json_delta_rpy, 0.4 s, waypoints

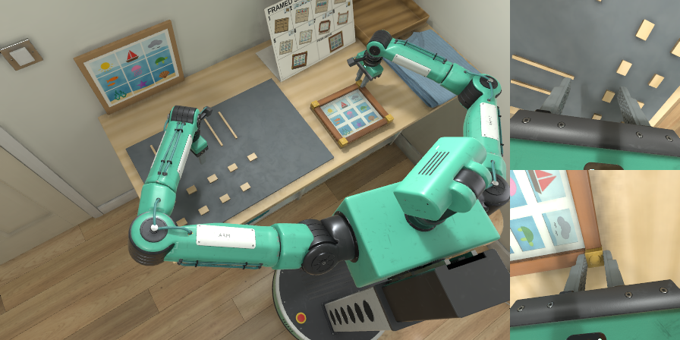R 693 -244 48, 1 1 -100, 98 21 1, 25. L 511 483 129, 0 -1 -100, -89 -45 1, 70. Base. Camera -68 481 1188, 40 -15 -91, -29 -96 3

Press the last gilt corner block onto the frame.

{"right": {"position": {"x": 0.6, "y": 0.0, "z": -1.1}, "grip": 0.36}, "left": {"position": {"x": 0.6, "y": -0.2, "z": 0.0}}, "base": {"forward": 0.0, "left": 0.1, "turn_left": 0.0}}
